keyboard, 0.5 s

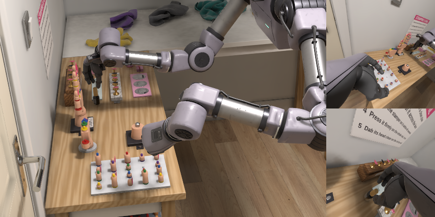R -296 856 1822, -2 100 2, -63 -3 77, 32, tips 14 23 124, 23 70 125, 5 71 125, -11 40 66, -27 38 59. L -35 767 1259, 20 69 70, 98 -16 -13, 23, tips 15 -20 125, 23 -73 125, 5 -43 74, -11 -40 66, -27 -38 59. Base. Camera 949, -2 47 88, 100 5 0

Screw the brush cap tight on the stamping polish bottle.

R> d3 r104 s20 q40
